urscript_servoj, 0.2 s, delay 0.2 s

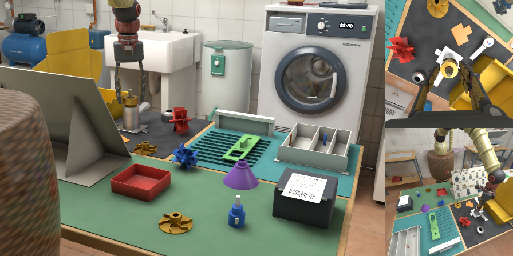R joints 3 59 16 53 0 50 -25, 811 -36 118, 2 -1 -100, -39 92 -1, 58. Torso joints 367. Base. Camera -450 -507 491, 92 19 -34, 21 -98 2
servoj([0.0449, 1.0312, 0.2855, 0.9266, -0.0062, 0.8698, -0.4438])
rq_move(144)
set_torso([0.367])
set_base([0.000, 0.000, 0.0000])

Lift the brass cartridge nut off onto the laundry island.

servoj([0.0457, 1.0329, 0.2874, 0.9205, -0.0026, 0.8746, 0.5545])
set_base([0.000, 0.000, 0.0001])
